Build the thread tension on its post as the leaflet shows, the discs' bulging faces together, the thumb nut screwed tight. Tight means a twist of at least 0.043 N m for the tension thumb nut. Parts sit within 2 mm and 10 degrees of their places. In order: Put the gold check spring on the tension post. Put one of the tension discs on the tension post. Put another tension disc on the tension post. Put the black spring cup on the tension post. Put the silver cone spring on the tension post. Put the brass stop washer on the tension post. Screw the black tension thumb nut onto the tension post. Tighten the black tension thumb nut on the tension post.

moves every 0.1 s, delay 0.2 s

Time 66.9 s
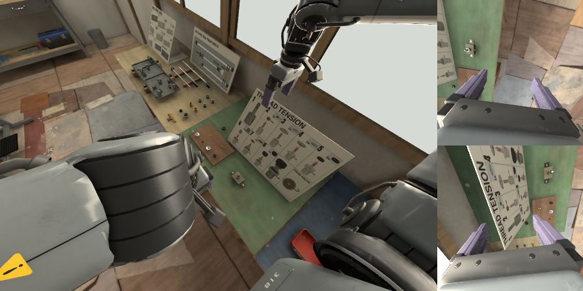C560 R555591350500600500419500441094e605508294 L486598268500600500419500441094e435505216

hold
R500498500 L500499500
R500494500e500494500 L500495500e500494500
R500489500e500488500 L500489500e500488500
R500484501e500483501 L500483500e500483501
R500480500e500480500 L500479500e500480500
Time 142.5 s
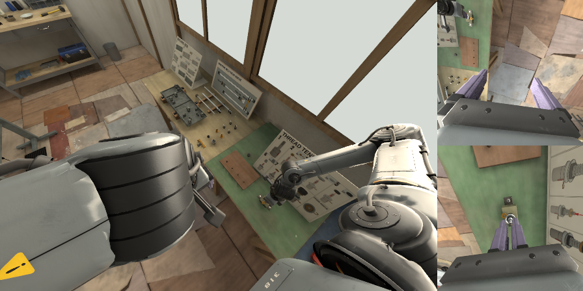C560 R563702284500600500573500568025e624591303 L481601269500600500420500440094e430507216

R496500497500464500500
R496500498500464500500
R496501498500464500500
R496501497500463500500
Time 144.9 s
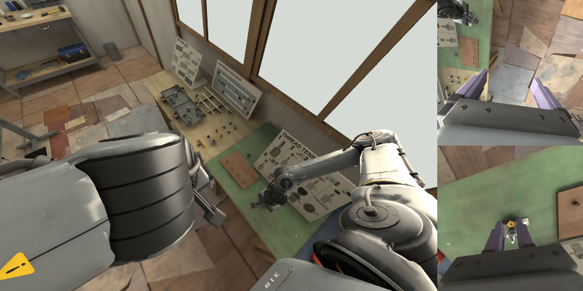C560 R558710281500600500449500586028e620599303 L481601269500600500420500440094e430507216

R500505500
R500504500
R500504500
R500504499499500500500
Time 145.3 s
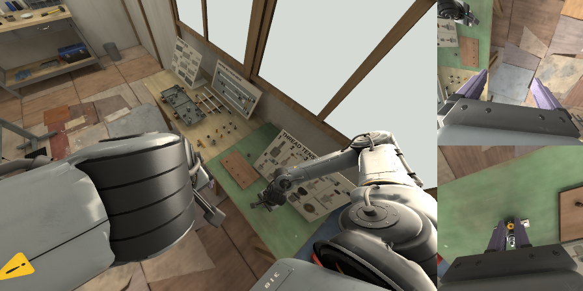C560 R558712281500600500449500586021e619600303 L481601269500600500420500440094e430507216

R500504499
R500503500
R500503500
hold
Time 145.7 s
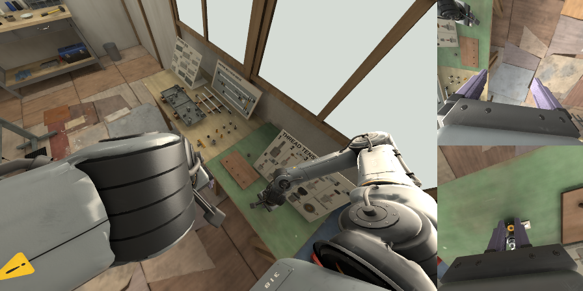C560 R558714281500600500449500586021e619601303 L481601269500600500420500440094e430507216

hold
hold
R500500500500500500492
hold
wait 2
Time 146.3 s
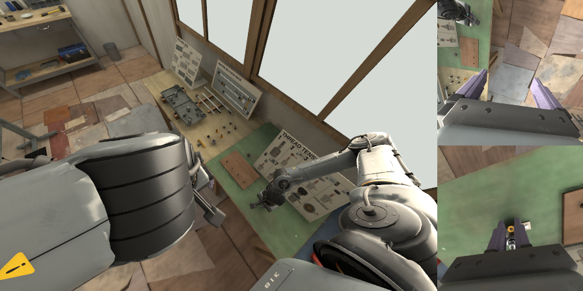C560 R558715281500600500449500586021e618602303 L481601269500600500420500440094e430507216

hold
hold
R499498500
R498496499
R497494499
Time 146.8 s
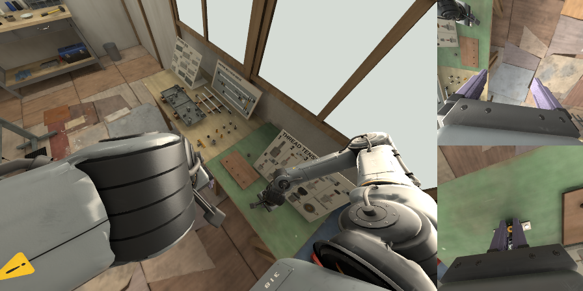C560 R558715281500600499449500586015e618602303 L481601269500600500420500440094e430507216

R497493498
R498489498
R499486499
R500483501
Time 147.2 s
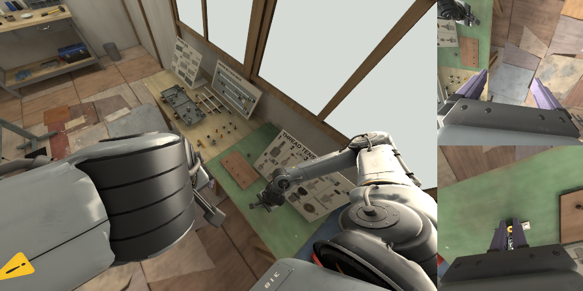C560 R557712280500600499449500586015e618601304 L481601269500600500420500440094e430507216

R500482501
R503483501
R506486503
R510492506
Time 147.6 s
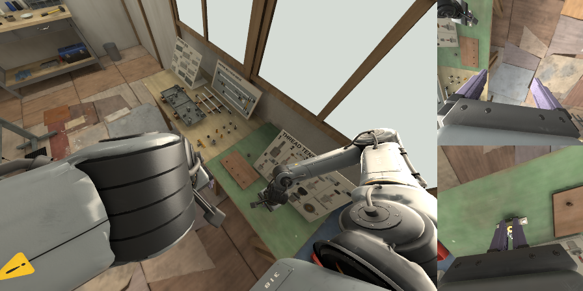C560 R557703280500600500449500586015e620597304 L481601269500600500420500440094e430507216

R512498507
R509503505
R504504502
R501503500
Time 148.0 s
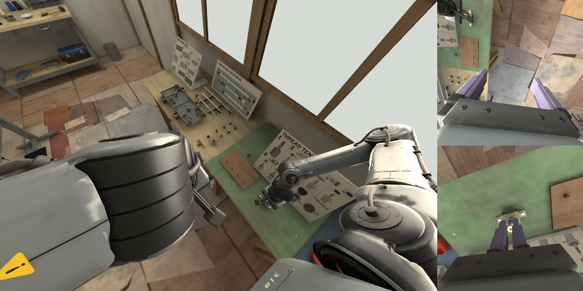C560 R561702283500600500449500586015e623592303 L481601269500600500420500440094e430507216

hold
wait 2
R499501500
R499503500
R500504500
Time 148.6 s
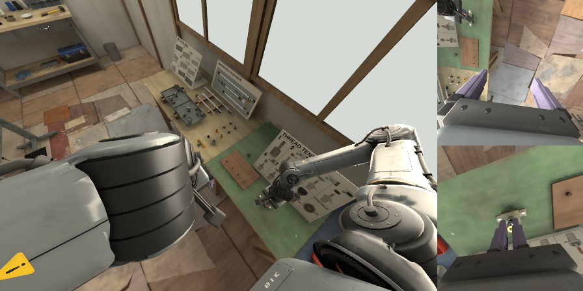C560 R562703283500600500449500586015e624592303 L481601269500600500420500440094e430507216

R500504500
R500503500
R500503500
R500504500
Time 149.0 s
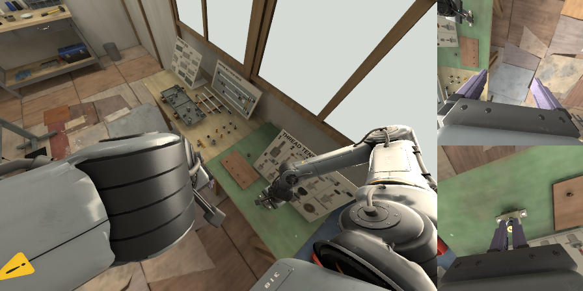C560 R562704283500600499449500586015e623593303 L481601269500600500420500440094e430507216

R500503500
hold
R500500500
hold
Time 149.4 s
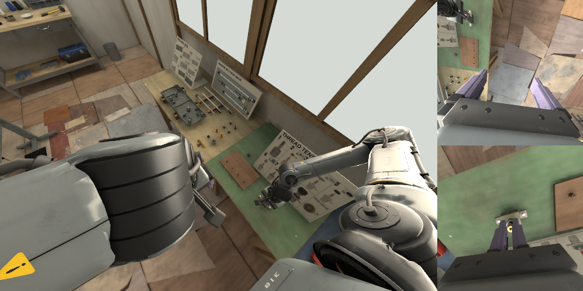C560 R562705283500600499449500586015e623593303 L481601269500600500420500440094e430507216

hold
R500500500500500500510
hold
hold
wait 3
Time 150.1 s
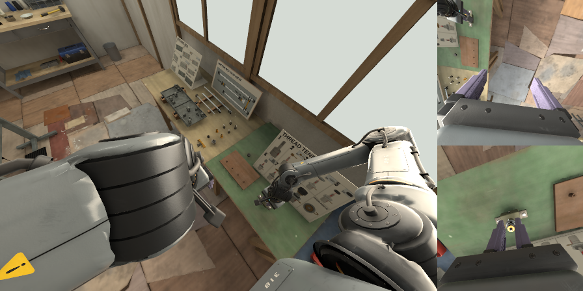C560 R562706283500600499449500586025e623594303 L481601269500600500420500440094e430507216

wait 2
R500495500
R499490502501501500509
R496486512501503500500
R492485523500507500500
R488489535499513500500
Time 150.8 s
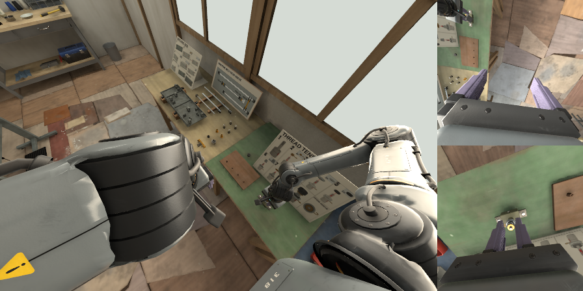C560 R561703284500600500450500587025e623592303 L481601269500600500420500440094e430507216

R485495545500519500500
R483499549500522500500e484505511
R482500549500523500500e482505513
R482500550500523500500e482507512
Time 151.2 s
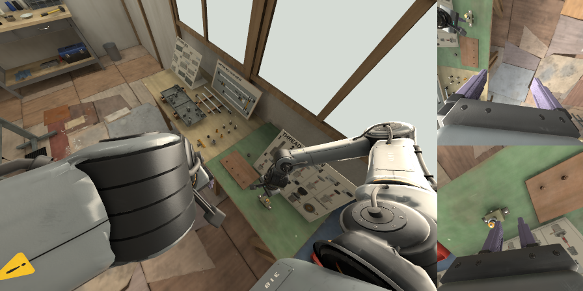C560 R557699298500600500467500594034e621591305 L481601269500600500420500440094e430507216

R483500549500522500500e482510510
R484501549500522500500
R486501550500522499500
R488502551501522499500
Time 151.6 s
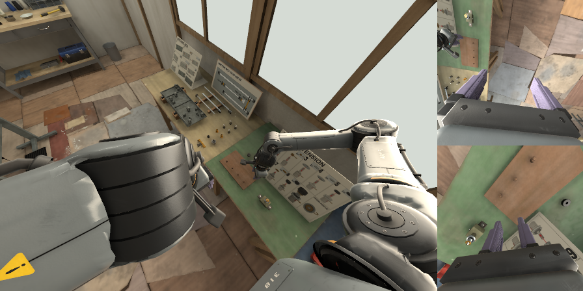C560 R548699322499600500505500600034e611595312 L481601269500600500420500440094e430507216

R491504551501522500500
R500508547500519500500
R508512543500514500500
R512518533501508500500
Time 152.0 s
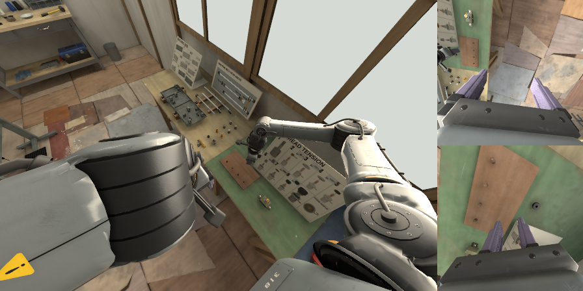C560 R544700342500600500535500594034e604599315 L481601269500600500420500440094e430507216

R512523522
R509524511
R505521504
R502514501
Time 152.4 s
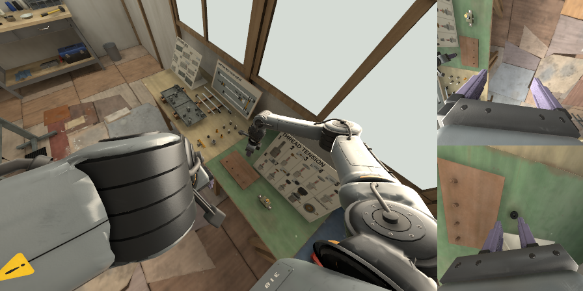C560 R548709357500600499548500588034e596604316 L481601269500600500420500440094e430507216

R500508501
R500504501
hold
hold
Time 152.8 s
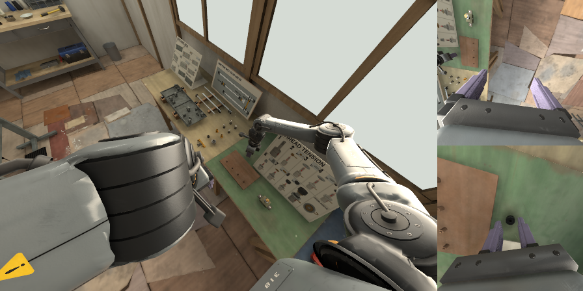C560 R549714358500600500547500588034e595605316 L481601269500600500420500440094e430507216

hold
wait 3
R500504500500500500493
R500507500
R499509500
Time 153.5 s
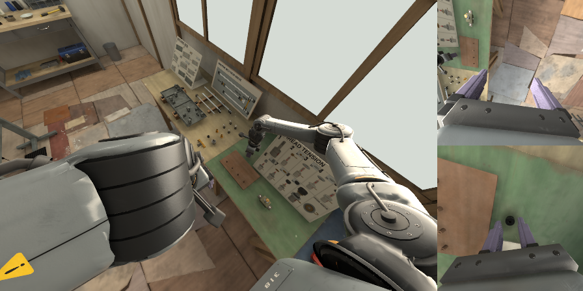C560 R549714358500600500547500588034e595606316 L481601269500600500420500440094e430507216

R499510500
R500508500
R500505500
hold
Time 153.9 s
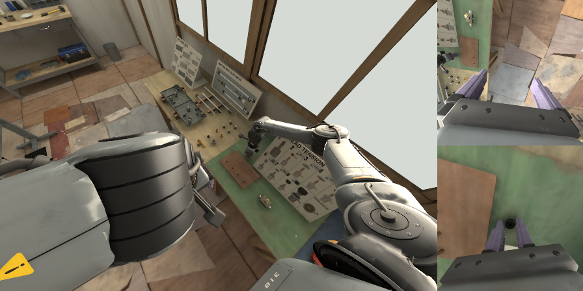C560 R549719358500600500547500588027e593608316 L481601269500600500420500440094e430507216

R500501500
R500500500500500500490
hold
hold
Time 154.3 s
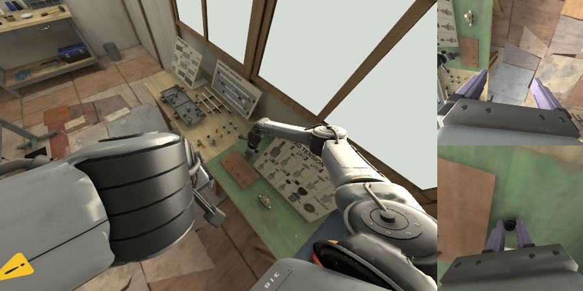C560 R549720358500600500547500588027e592608316 L481601269500600500420500440094e430507216

R500500500
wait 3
R500500500500500500495
hold
hold
R500495500
R500488500
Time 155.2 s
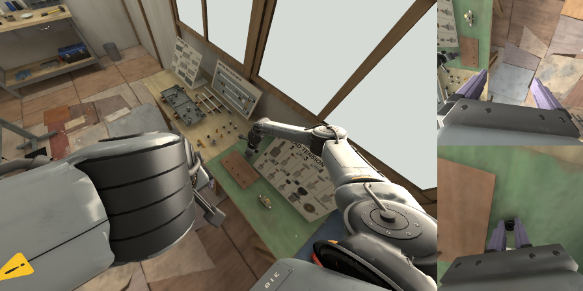C560 R549720358500600500547500588021e592608316 L481601269500600500420500440094e430507216

R499477499
R497469496
R491465486500497500500
R485465474499493500500
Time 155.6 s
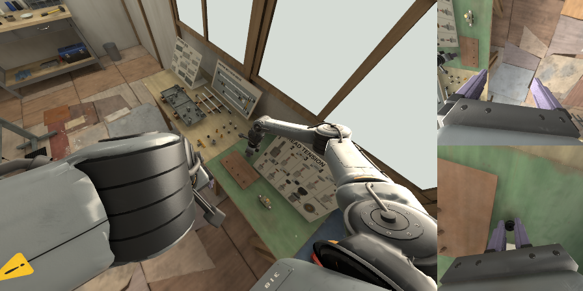C560 R548712358500600500547500588021e597604316 L481601269500600500420500440094e430507216

R488474461499485500500
R496485453499476500500
R506494448499472500500
R512496448500472500500
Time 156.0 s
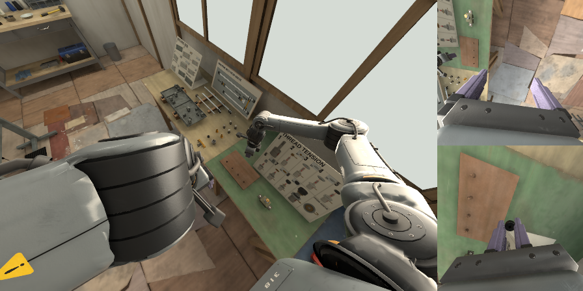C560 R544699345500600500532500595021e604598315 L481601269500600500420500440094e430507216

R516498449500472500500
R517499450499472500500
R518500450499472500500
R519500451499472500500
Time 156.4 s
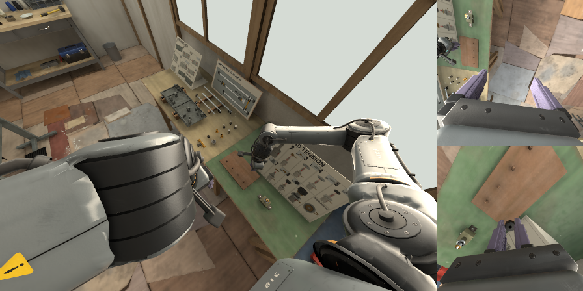C560 R548697325500600501494499600021e612595311 L481601269500600500420500440094e430507216

R520500452499473500500
R518500454500475500500
R516501459500479501500
R513503465499484500500
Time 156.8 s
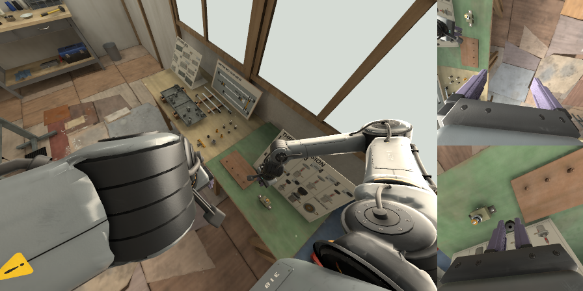C560 R557697301500600500449500586021e622589305 L481601269500600500420500440094e430507216

R510505474500490500500
R507507481
R506507488
R502506495
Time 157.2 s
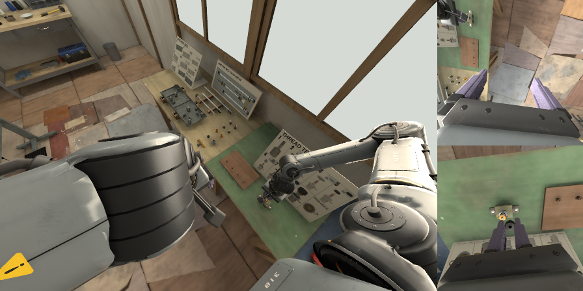C560 R562699288500600500433500574021e624588303 L481601269500600500420500440094e430507216

R500504499
hold
hold
hold
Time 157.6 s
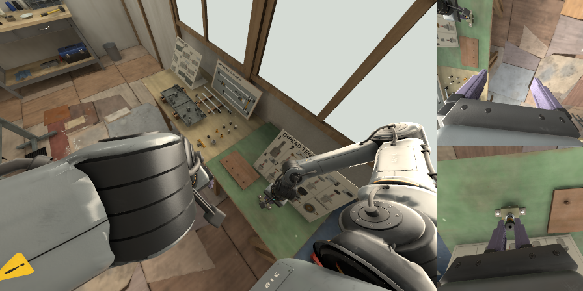C560 R564701284500600500432500574021e625589303 L481601269500600500420500440094e430507216

R500502500500499500500
R500503500
R500504500
R500504500
hold
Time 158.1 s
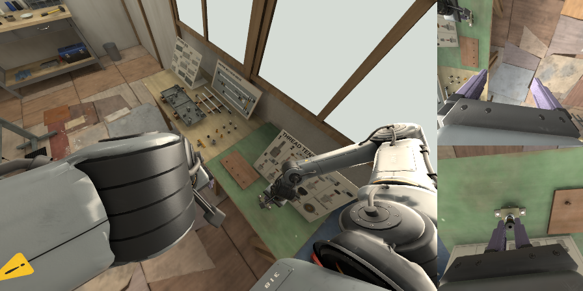C560 R564702284500600500432500573021e625590303 L481601269500600500420500440094e430507216

hold
R500500500500512500500
R500500500500525500500
R500500500500539500500
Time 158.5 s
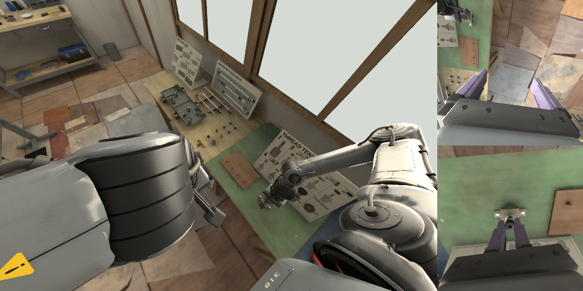C560 R564703284500600500433500575021e625590303 L481601269500600500420500440094e430507216

R500500500500550500500
R500500500500554500500
R500501500500554500500
R500500500500555500500e499499501
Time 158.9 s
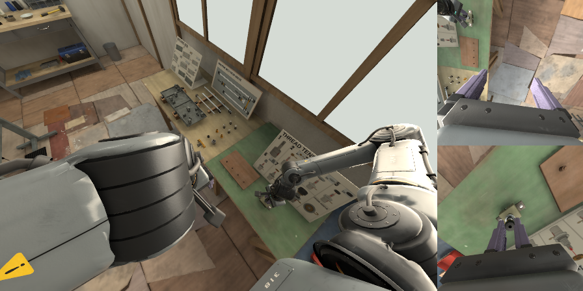C560 R564703284500600500491500600021e625590302 L481601269500600500420500440094e430507216

R500500500500555500500
R500500500500555500500
R500500500500555500500
R500500500500555500500
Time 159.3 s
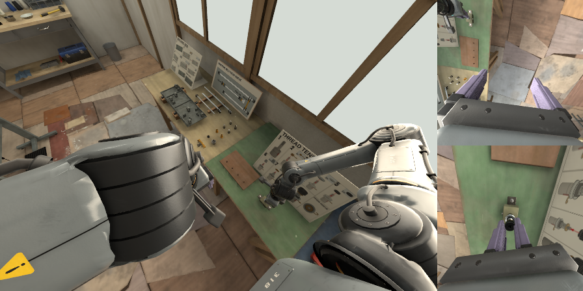C560 R564703284500600500575500566021e625590302 L481601269500600500420500440094e430507216

R500501500500555499500
R500500500500555499500
R500500500500555500500
R500500500500555500500
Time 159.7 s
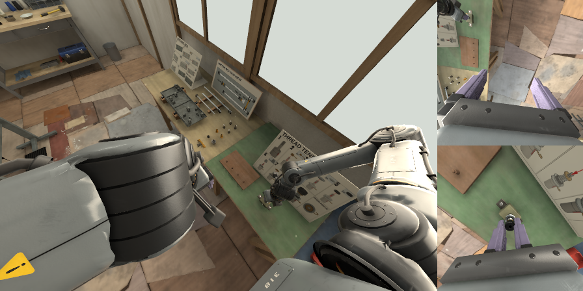C560 R564703284500600500600500499021e625590302 L481601269500600500420500440094e430507216

R500500500500555500500
R500500500500555500500
R500500500500555500500
R500500500500554500500e499499502
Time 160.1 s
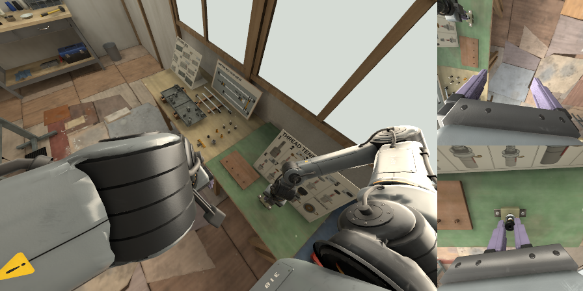C560 R564703284500600500558500418021e626591301 L481601269500600500420500440094e430507216

R500500500500555500500
R500500500500555500500
R500500500500555500500
R500500500500555500500
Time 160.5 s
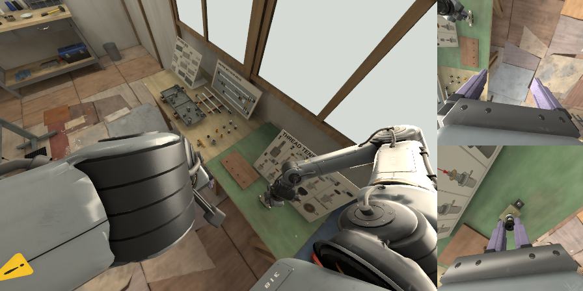C560 R564703284500600500488500401021e625591302 L481601269500600500420500440094e430507216

R500500500500553500500
R500500500500543500500
R500500500500531500500
R500500500500517500500
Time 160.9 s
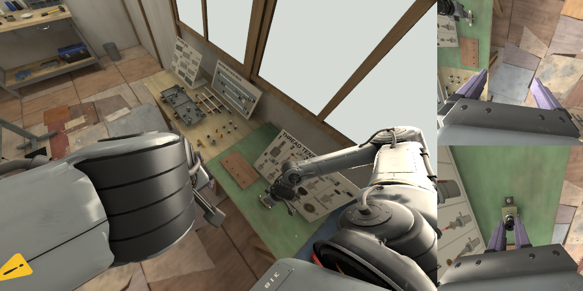C560 R564703284500600500421500439021e626591301 L481601269500600500420500440094e430507216

R500500500500506500500
hold
hold
R500500500500500500510
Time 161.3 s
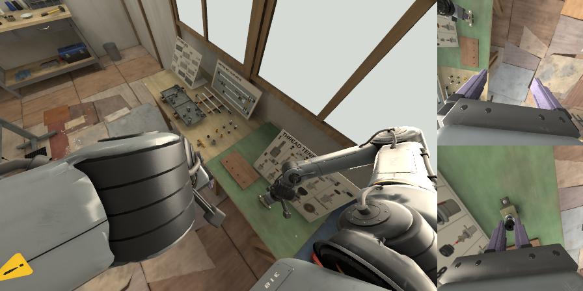C560 R564703284500600500409500458021e626591301 L481601269500600500420500440094e430507216

R500500500500500500507
hold
hold
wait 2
R500500500500494500500
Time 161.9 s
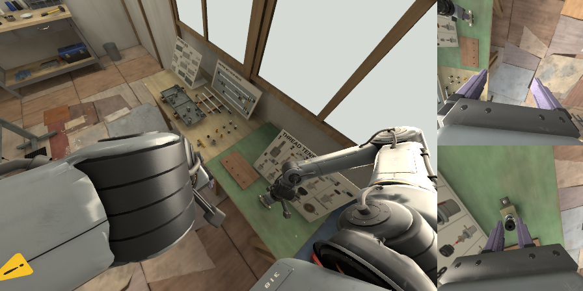C560 R564703284500600500409500458028e626591301 L481601269500600500420500440094e430507216

R500500500500483500500
R500500500500469500500
R500500500500455500500
R500500500500447500500
